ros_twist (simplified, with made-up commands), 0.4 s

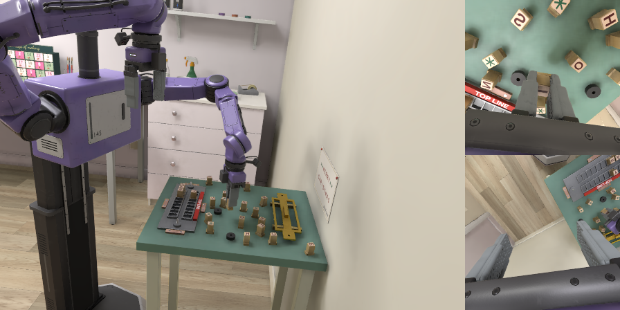R 392 -163 452, 0 0 -100, 0 100 0, 94. L 536 121 73, 0 0 -100, 68 -73 0, 18. Base. Camera 906 -857 666, -34 86 -38, 91 40 10

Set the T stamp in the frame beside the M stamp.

right_twist: {linear: {x: 0.000, y: 0.000, z: 0.000}, angular: {x: 0.00, y: 0.00, z: 0.00}}
right_gripper: {position: 0.094}
left_twist: {linear: {x: -0.178, y: -0.006, z: 0.012}, angular: {x: 0.00, y: 0.00, z: -1.70}}
left_gripper: {position: 0.000}
cmd_vel: {linear: {x: 0.000, y: 0.000}, angular: {z: 0.000}}
